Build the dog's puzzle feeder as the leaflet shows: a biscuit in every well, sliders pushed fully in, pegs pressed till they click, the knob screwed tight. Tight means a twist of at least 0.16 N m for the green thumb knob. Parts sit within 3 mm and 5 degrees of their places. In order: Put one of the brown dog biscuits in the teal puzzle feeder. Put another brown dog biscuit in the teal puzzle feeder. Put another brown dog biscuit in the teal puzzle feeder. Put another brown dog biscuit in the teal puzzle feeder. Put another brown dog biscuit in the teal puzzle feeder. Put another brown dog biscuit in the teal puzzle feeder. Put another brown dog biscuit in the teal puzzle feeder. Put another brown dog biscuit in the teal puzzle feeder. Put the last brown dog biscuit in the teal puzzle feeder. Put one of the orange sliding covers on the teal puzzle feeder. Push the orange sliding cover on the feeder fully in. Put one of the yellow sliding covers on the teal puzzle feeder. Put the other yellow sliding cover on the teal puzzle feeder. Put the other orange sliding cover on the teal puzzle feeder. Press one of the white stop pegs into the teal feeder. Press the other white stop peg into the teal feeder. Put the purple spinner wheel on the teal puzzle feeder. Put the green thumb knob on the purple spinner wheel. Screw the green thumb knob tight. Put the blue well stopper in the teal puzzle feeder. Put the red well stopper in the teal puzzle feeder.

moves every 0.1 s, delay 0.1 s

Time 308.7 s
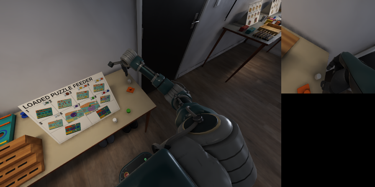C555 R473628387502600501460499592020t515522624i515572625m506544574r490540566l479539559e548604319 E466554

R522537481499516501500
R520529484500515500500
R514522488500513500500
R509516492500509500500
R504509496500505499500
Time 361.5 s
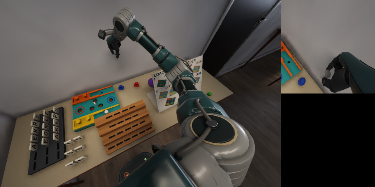C555 R465587380500600500430500571009t515531624i515566625m506545563r490543556l478541551e545580332 E466554

B502524510
B501516506
B501507503
hold
hold
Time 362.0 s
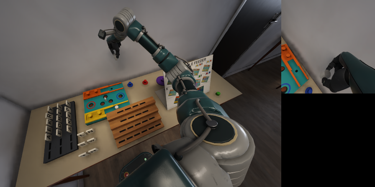C555 R465587380500600500430500571009t515531624i515566625m506545563r490543556l478541551e548580333 E466554

hold
hold
hold
hold
hold
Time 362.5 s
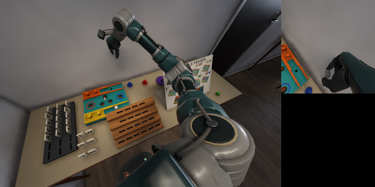C555 R464587380500600500430500571009t515531624i515566625m506545563r490543556l478541551e546580333 E466554

hold
R497506498
R494514497
R490526496500501500500
R487535495
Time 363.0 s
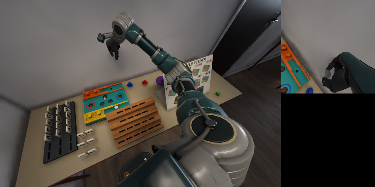C555 R462591380500600500430500571009t515531624i515566625m506545563r490543556l478541551e546581332 E466554

R484542495500502500500
R483545495
R483546495501502500500
R483546495501502500500
R483546495500502500500
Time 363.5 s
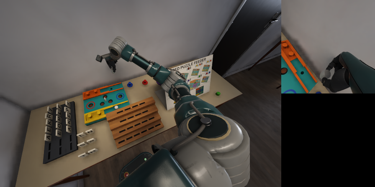C555 R454615378500600500432500574009t515531624i515566625m506545563r490543556l478541551e543591328 E466554

R483546495500503500500
R483546495501506500500
R483544495501508500500
R483540496501507500500
R484535496501505500500
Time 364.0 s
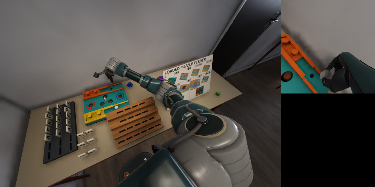C555 R445640376500600499440500580009t515531624i515566625m506545563r490543556l478541551e535601322 E466554

R490526497
R495517498e495502498
R499508499500500500500
hold
hold
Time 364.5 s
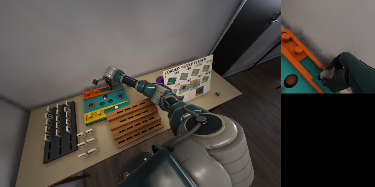C555 R441650375500600500442500582009t515531624i515566625m506545563r490543556l478541551e530605319 E466554

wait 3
R500502499
R501504499
R501505498
R501504498
R500504498
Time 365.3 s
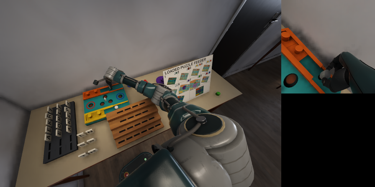C555 R441652375500600500442500582009t515531624i515566625m506545563r490543556l478541551e531605319 E466554

R500504499
R500505499
R500504499
R500504499
R500505499
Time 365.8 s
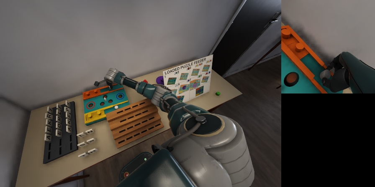C555 R441655375500600500442500582009t515531624i515566625m506545563r490543556l478541551e530606318 E466554

R500506498
R500499499
Rt502511497
hold
hold
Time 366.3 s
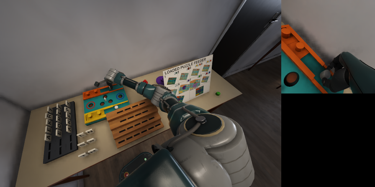C555 R441655376500600500442500582009t515531624i515566625m506545563r490543556l478541551e530606318 E465554

hold
hold
Rt502517495i502485496
R500500498t503526490i504476491
R500502498t503527489i504474490
R500504498t503527489i504473490
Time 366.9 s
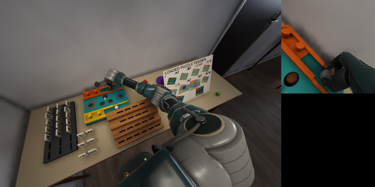C555 R441655375500600500442500582008t516532624i516566625m506545563r490543556l478541551e530606318 E466554

R500506499
R500507499
R500508499
R500510499
R501511499
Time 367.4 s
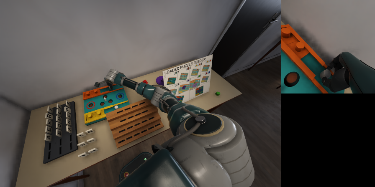C555 R441656376500600500442500582008t516533624i516566625m506545563r490543556l478541551e529606318 E466554

R501512498
R501512498
hold
hold
R501506498
R501502498t503521492i503481493
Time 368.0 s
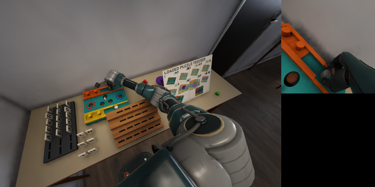C555 R441657377499600500442499582008t516532624i516565625m506545563r490543556l478541551e529607318 E466554

Rt501507498i501493498
R500502498t500499500i500501500
Rt500499500
Rt500499500i500502500
Rt500499500i500502500
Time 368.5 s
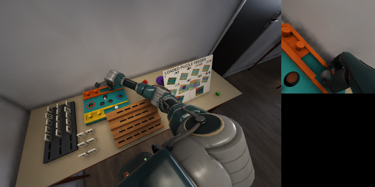C555 R441657376500600500442500582011t516529624i516566625m506545563r490543556l478541551e530607318 E466554

Rt500494500i500505500m500500502r500499501l500499501
Rt500493500i500505500m500499505r500497503l500499504
Rt500495500i500503500m500500506r500498506l500499503
Rt500495500i499500500m500500506r500499504l501499506
R500499498t500495501m500500505r500500503
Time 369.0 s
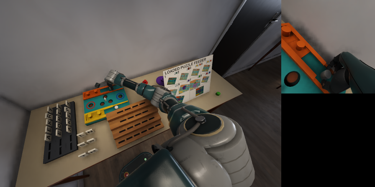C555 R441658375500600500442500582017t515526624i516571625m506544568r490540559l478540554e530607317 E466554

R501492498t499494501m500499505r500500502l501499504
R503484498t500491501i500503500m500500502r500500502
R512476495500498500500i500504500m500500502r500500502
R523472491500495500500t500498500r500500502
R534471488500491500500r500500502
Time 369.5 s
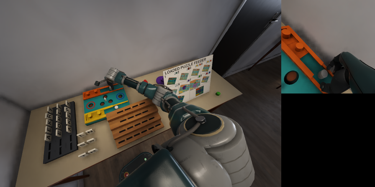C555 R444652375500600500441500581026t515518625i515574625m506544573r490540564l479539559e534606318 E465554

R540471485500487500500
R543470484500485500500
R544470484499484499500
R544470485499483499500e551472501
R543471485499483500500e550468498
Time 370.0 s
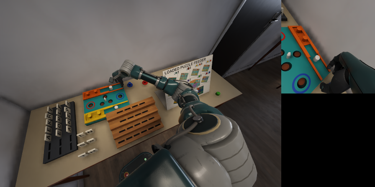C555 R465636368500600500424500565027t515518625i515575625m506544574r490540566l479539559e559599320 E466554

R543470485499483500500
R543469485500484500500
R544469487500486500500
R544468488499488500500
R543467489499493500500
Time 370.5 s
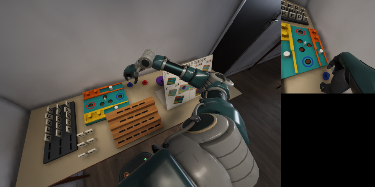C555 R488621360501600501409500541027t515518625i515575625m506544574r490540566l479539559e584580316 E466554

R543467490500497500500
R543466491
R542465493500499500500
R541465494e516421469
R542466495499499500500e511440466
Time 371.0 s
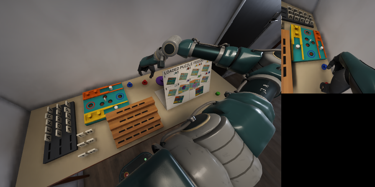C555 R512603356501600500406501534027t515518625i515575625m506544574r490540566l479539559e602545305 E466554

R544469494499499500500
R544473493500497500500
R540480492500491500500
R535487492499486500500
R527493493499486499500
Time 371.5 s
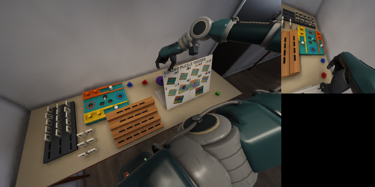C555 R535588353500600501404500528027t515518625i515575625m506544574r490540566l479539559e608524287 E466554

R519497494499490499500
R509500496
R502500498500498500500
R499500499
hold
